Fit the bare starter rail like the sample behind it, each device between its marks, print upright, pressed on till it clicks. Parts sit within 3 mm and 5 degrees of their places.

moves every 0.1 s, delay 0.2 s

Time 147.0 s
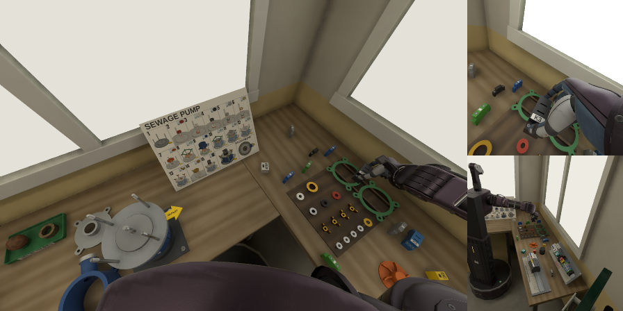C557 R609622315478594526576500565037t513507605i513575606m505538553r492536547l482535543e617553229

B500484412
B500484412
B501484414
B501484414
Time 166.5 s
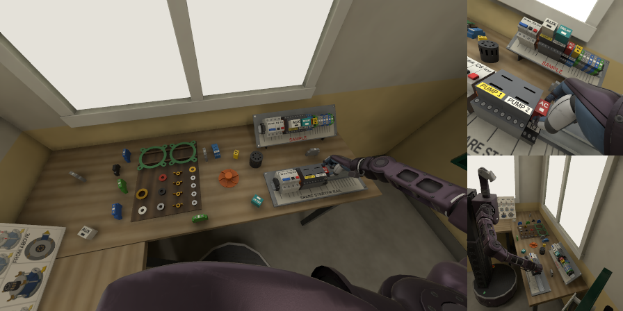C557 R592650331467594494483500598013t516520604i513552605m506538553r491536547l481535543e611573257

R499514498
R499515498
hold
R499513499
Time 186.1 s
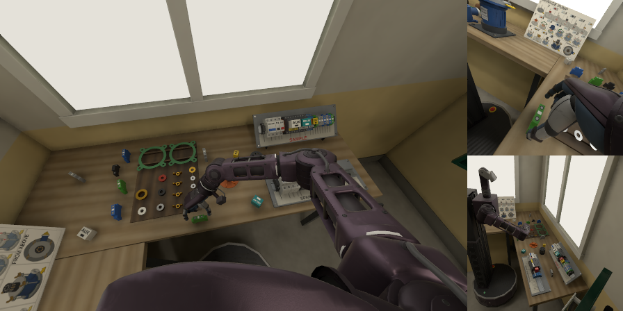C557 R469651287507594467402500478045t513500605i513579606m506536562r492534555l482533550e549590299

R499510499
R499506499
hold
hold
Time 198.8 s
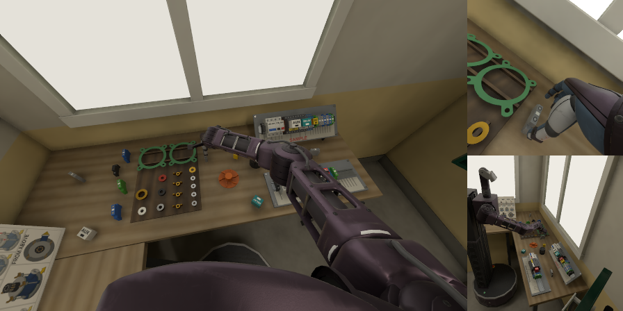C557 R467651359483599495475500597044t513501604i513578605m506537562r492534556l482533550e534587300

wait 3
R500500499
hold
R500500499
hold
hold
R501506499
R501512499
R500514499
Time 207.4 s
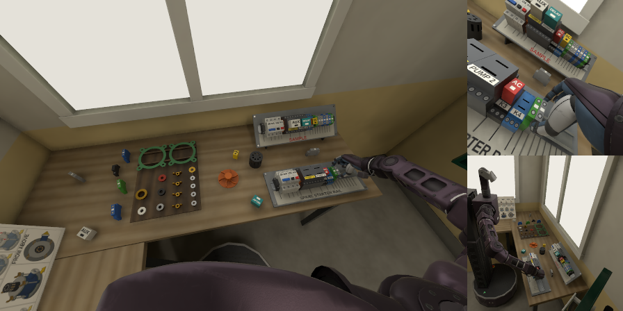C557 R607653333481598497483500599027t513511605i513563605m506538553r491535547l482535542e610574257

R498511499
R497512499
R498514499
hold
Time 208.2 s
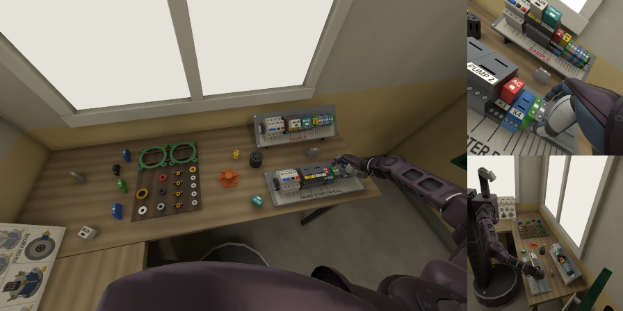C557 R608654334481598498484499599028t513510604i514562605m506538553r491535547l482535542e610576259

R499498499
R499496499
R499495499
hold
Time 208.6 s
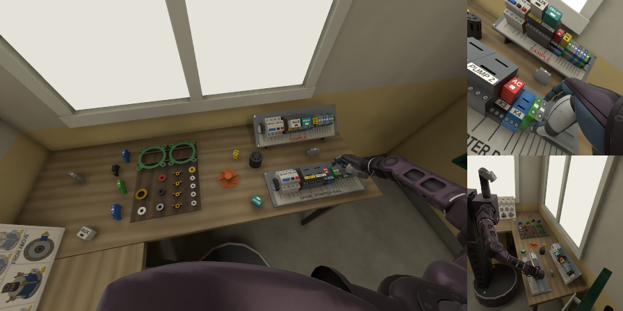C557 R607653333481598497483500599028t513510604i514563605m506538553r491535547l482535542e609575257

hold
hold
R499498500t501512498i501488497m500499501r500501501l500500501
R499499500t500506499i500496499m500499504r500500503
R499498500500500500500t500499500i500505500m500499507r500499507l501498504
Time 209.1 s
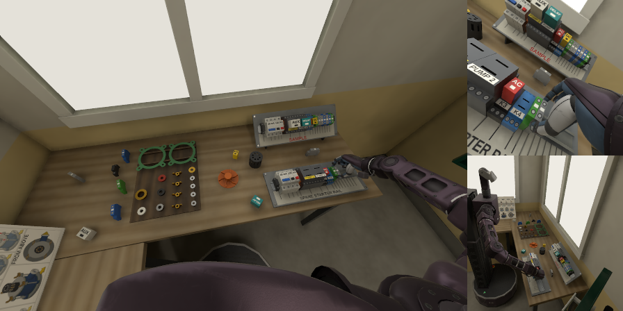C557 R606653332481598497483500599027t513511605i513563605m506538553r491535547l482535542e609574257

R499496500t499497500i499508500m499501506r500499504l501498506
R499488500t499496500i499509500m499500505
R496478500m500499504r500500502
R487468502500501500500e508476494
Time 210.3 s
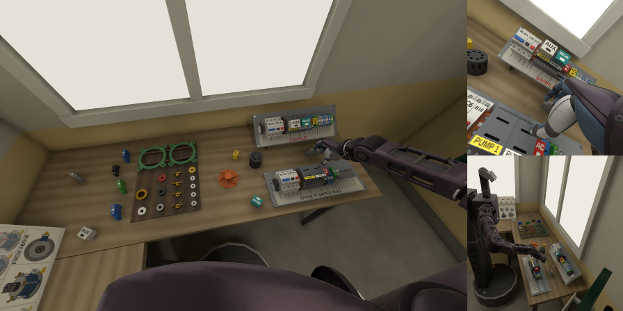C557 R579636339485599498493500600035t512506604i512572605m505537562r491534556l482533550e611563260

R442495514501509497500
R442496514501509497500e473512537
R443496514500509497500
R442496514499509496500
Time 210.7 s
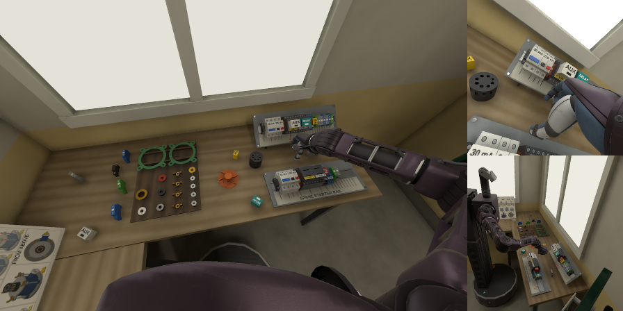C557 R557634345489599501505500600035t512506604i512572605m505537562r491534556l482533550e604569272

R443495513499508496500
R442495513500508497500
R442496513500508497500e449501537
R442501512499508497500e444491537
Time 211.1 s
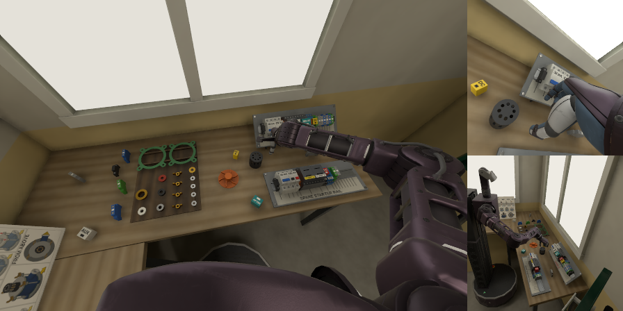C557 R534633351494600500517500599035t512506604i512572605m505537562r491534556l482533550e590573287

R444506512499507497500e440484534
R450518511500506497500e440493525
R459529510500505498500e445509514
R473537506500504499500e460521503
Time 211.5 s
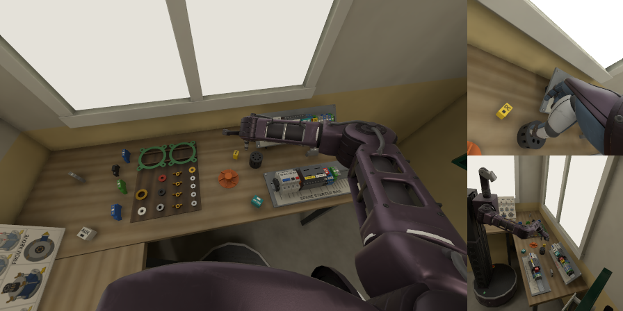C557 R512634356498600500527501596035t512506604i512572605m505537562r491534556l482533550e568571302

R486538502
R496532500
R499522499
R500511499
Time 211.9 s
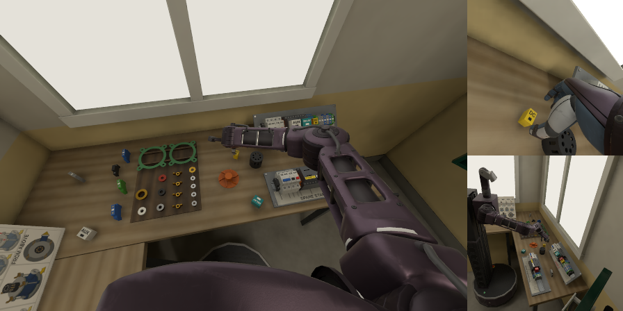C557 R503648358500600500532501595035t512506604i512572605m505537562r491534556l482533550e551577304

R499505499
hold
hold
hold
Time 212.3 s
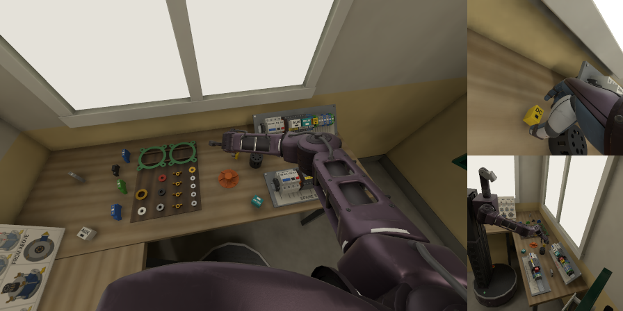C557 R503653359500600500532500595035t512506604i512572605m505537562r491534556l482533550e549581303

hold
hold
R500500499
hold
hold
R500499499
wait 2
R499507499500500499500
R500514499500501499500
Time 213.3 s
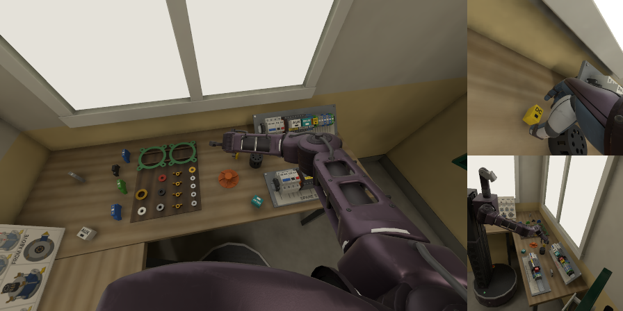C557 R503653358499600500532500595035t512506604i512572605m505537562r491534556l482533550e549581303

R500516499
R500511499
R499506499
R499502499
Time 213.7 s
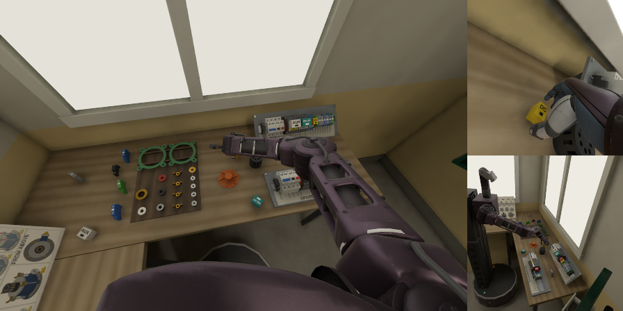C557 R503658358500600500533500595035t512506604i512572605m505537562r491534556l482533550e547583302

hold
hold
Rt500506500i500493500
Rt500512500i500487500
Rt500512500i500487500
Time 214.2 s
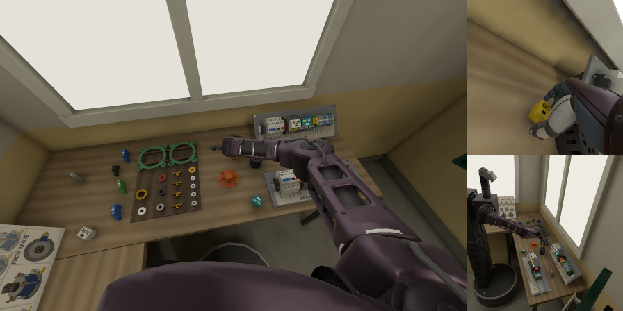C557 R503659358500600500532500595035t512507604i512572605m505537562r491534556l482533550e546585302

Rt500510500i500488500
Rt501509500i501488500
Rt500510500i500495500
Rt501502499i501497499
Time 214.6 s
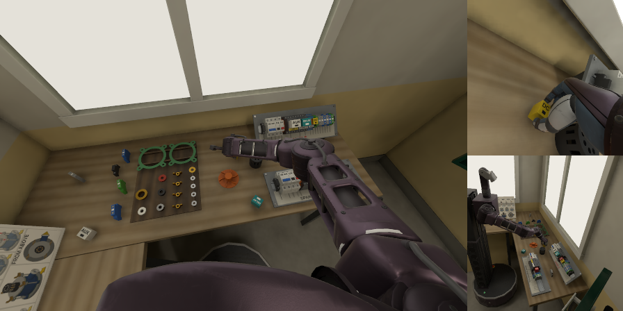C557 R503659358500600500532500595015t512519605i512557605m505537562r491534556l482533550e546585302

Rt501506498i501493497m500500498r500500498l500500499
Rt501509497i502487496m500500497l501500498
Rt501511497i502489497r500500498
R499497499t501513497i502488497m500500497r500500498l501500498
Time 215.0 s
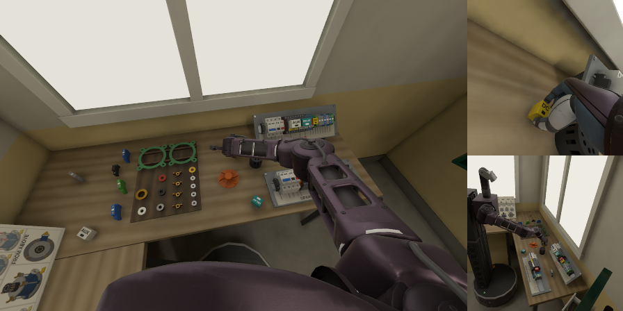C557 R503659358500600500533500595014t513520605i513555605m505537561r491534555l482533549e546585302

R499488499r500500498l500500498
R500478499m500500497r500500498l500500498e508485506
R501469497
R503466494m500500497r500500498l500500498
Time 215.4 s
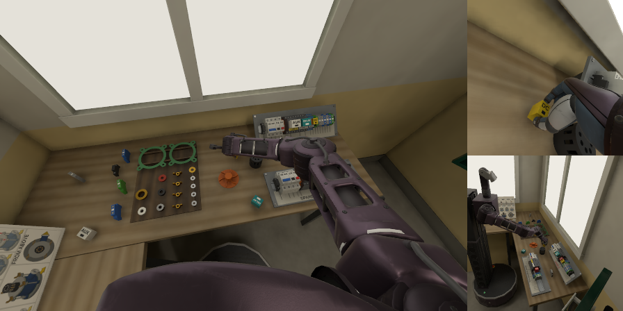C557 R503656358500600500532500595013t513520604i514555605m505537558r492534552l482533547e547584302

R506467488500498500500
R509471483500496500500e525476503
R513476476500495500500m500501498r500501498l500501498e526469503
R517480470500494500500e526465502
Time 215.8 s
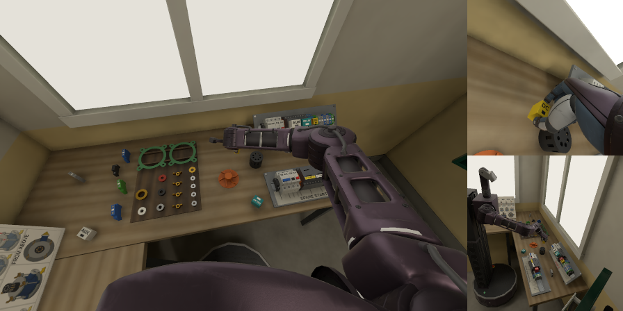C557 R505644355500600500531500595013t513520604i513555605m505537555r492534550l482533545e554576304

R520487464500493500500e527466499
R521493462499493500500e528475495
R518497466499494499500r500501499l500501500e524487493
R514499474499496499500e519495493
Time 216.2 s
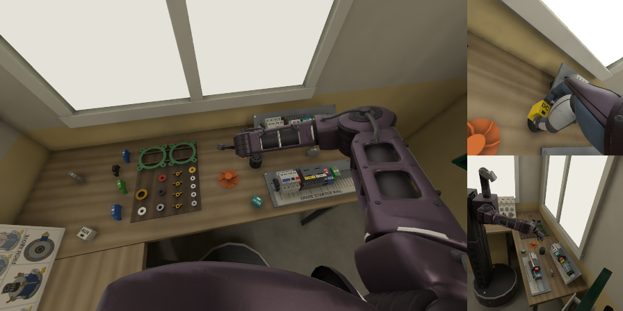C557 R512637343500600501522499597014t513520604i513555605m505538553r492535548l482534543e565564305

R507500485
R502500494
hold
hold
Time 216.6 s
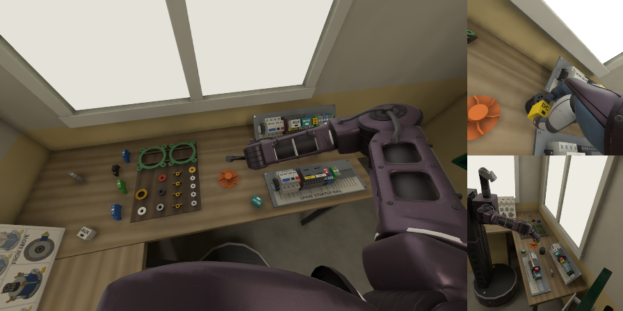C557 R517636335500600500518500598013t513520604i513555605m505538553r492536548l482535543e572560302

hold
hold
B501497499
R499500499500499500500 B503489500
B506477500
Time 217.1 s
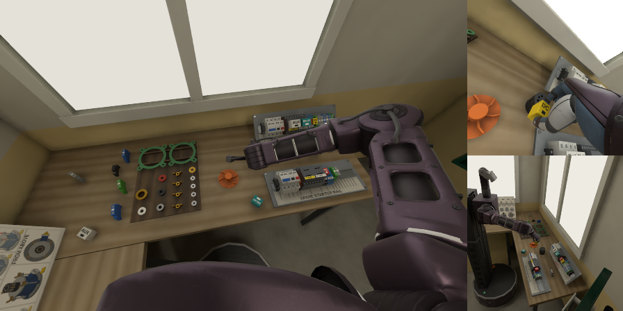C557 R517636335500600500518500598013t513520604i513555605m505538553r492536548l482535543e572560302

R502500500 B509464500
B512454500
B514446500
Rt502512497 B515442500
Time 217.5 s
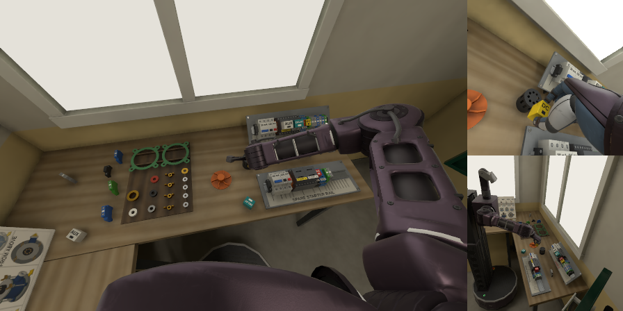C557 R518636335501600500517500599013t513520604i513555605m505538553r492536548l482535543e571560302

B516441500
B516441500
B515444500
B513451500
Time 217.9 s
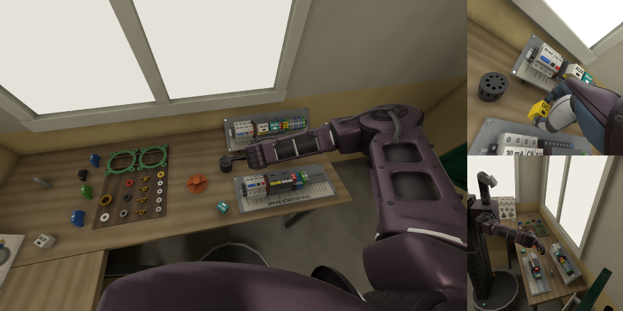C557 R517636335500600500517500599013t513520604i513555605m505538553r492536548l482535543e569560302

B510461500
B507471500
B504483500
hold
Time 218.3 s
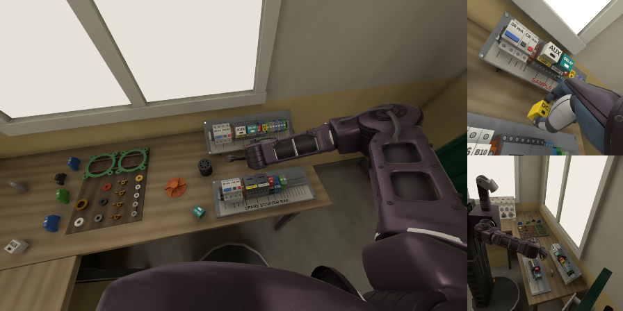C557 R516636334500600500517500599013t513520604i513555605m505538553r492536548l482535543e569560302

hold
hold
hold
hold
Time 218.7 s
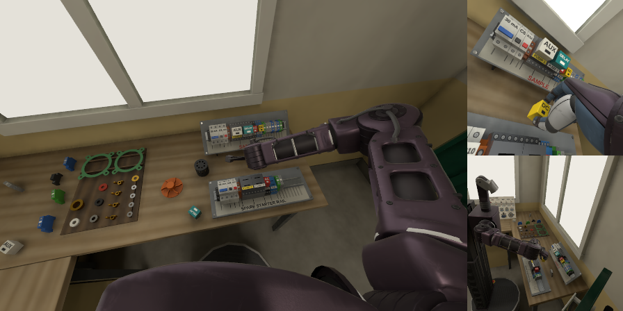C557 R517636335500600500517500599013t513520604i513555605m505538553r492536548l482535543e572560302

hold
hold
hold
R502492497500499500500
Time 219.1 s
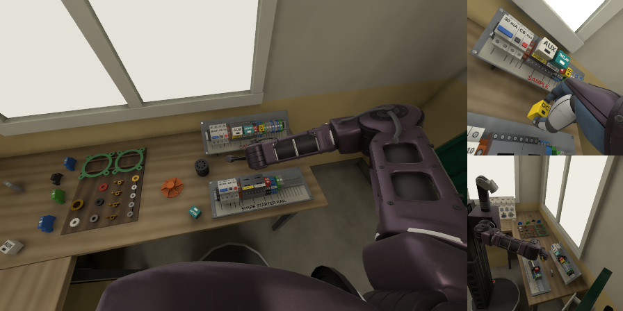C557 R517636335500600500517500599013t513520604i513555605m505538553r492536548l482535543e572560302

R507486494500497500500
R516487489500493500500
R523494484500490499500
R529499481500486499500e534491479
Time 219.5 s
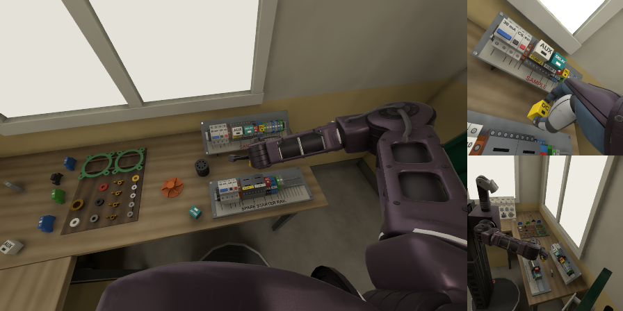C557 R519633333500600500514500599013t513520604i513555605m505538553r492536548l482535543e575558301

R531503479500484499500
R530506479500483499500e539503468
R527510481500485499500e537513465
R521517485500488499500e529518469
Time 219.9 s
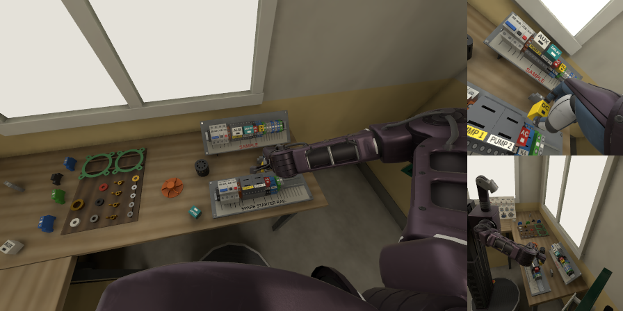C557 R531633326501600500495500600013t513520604i513555605m505538553r492536548l482535543e588555293

R515522490500491500500
R508521494
R503515498500498500500
R499509499
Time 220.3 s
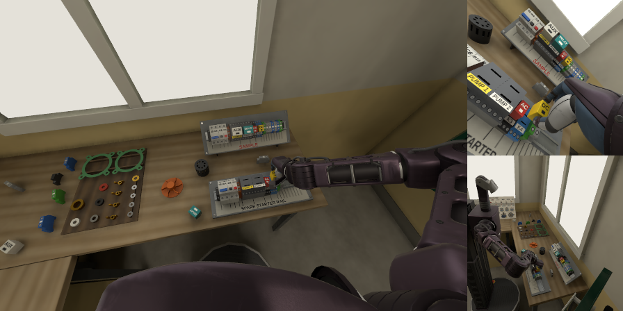C557 R539641321502600501479500598013t513520604i513555605m505538553r492536548l482535543e598561282

R499505500
R499502500
R499501500
hold
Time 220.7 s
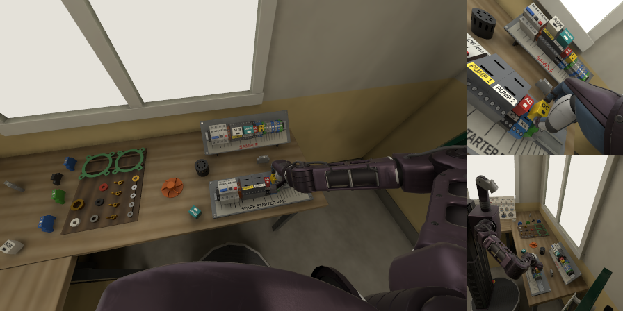C557 R539644321502600501478500598013t513520604i513555605m505538553r492536548l482535543e599564281

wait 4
R498499500
hold
hold
hold
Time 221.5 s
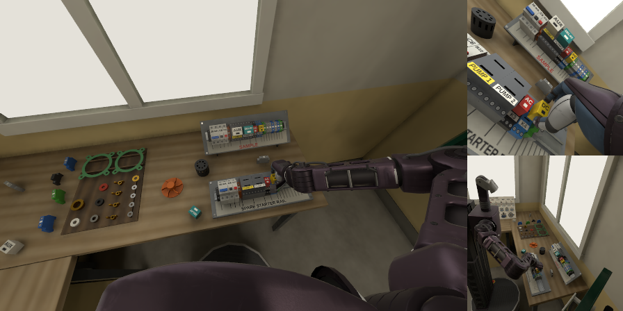C557 R539644321502600501479500598013t513520604i513555605m505538553r492536548l482535543e599564281

R499503499
R499506499500501500500
R499508499500502500500
R499507500
R499506500
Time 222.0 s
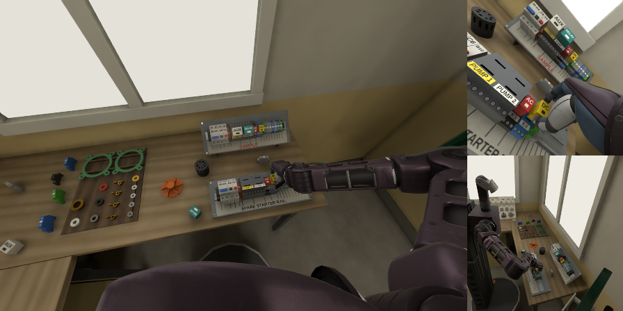C557 R539646321502600501479500598013t513520604i513555605m505538553r492536548l482535543e598565281

R499505500
R499505499
R499506500
R500506500
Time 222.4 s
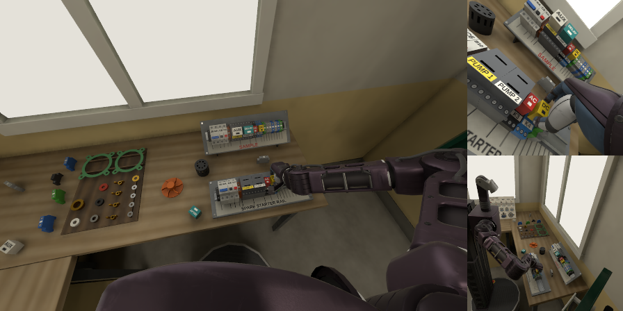C557 R539648321502600501480500598013t513520604i513555605m505538553r492536548l482535543e598567282

hold
hold
hold
R499507499t503521494i503481493
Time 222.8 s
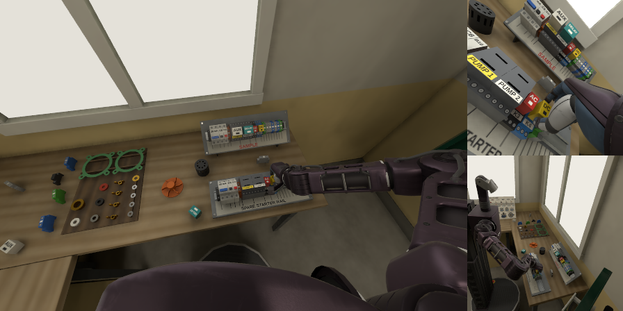C557 R539649321502600501480499598014t513520604i513554605m505538553r492536548l482535543e598568282

R499510499t504532488i505471486m500500501
R499512500t505535486i505469484
R499513499t504534486i505469484m500500499
R498514499m500500499
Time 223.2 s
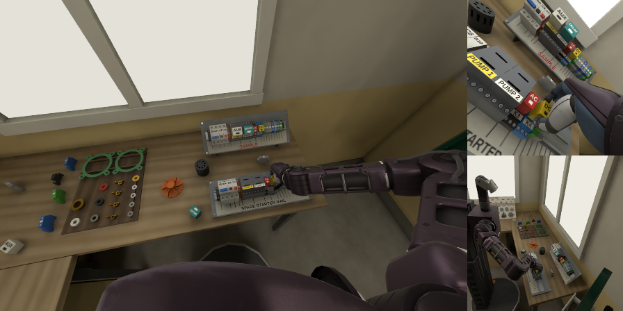C557 R539649321502600501480499598013t512520604i514553605m505538553r492536548l482535543e597568282

R498514499
hold
hold
R496509499e496503504
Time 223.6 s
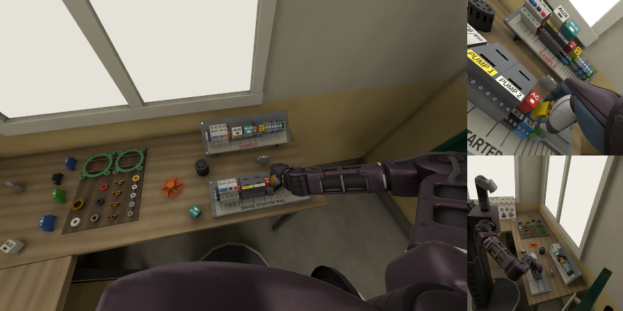C557 R539651322502600502480499598013t510520604i513553604m505538553r492536548l482535543e597570282

R494508499
R494509499
R495512499
R495514499
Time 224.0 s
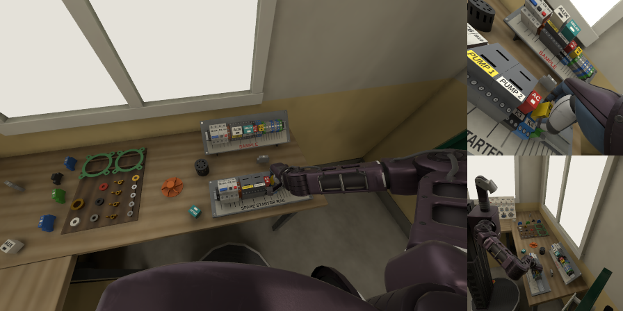C557 R539650322502600501481499598013t509520604i513553604m505538553r492536548l482535543e596569283

R495514499
R496512499
R497512499
hold
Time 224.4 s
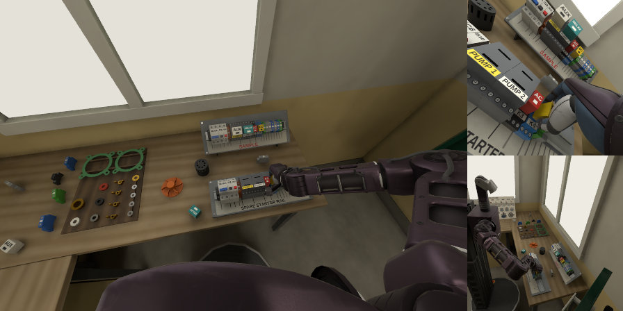C557 R538651322502600502481499598013t507520604i513553604m505538552r492536548l482535543e596570284

hold
R495509499t510540481i508466479
R493508498t510541480i508465478
R493509498i508464478
R493512498
R494514498
R494515498t511541479
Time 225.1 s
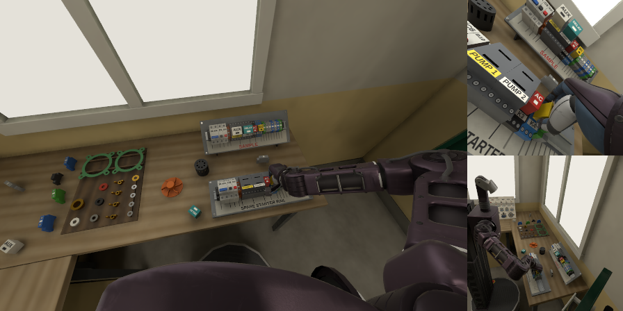C557 R538651322502600502481499598012t506520604i513552604m505538552r492536548l482535543e595570284

R494516498
hold
hold
R492511498
R491508497
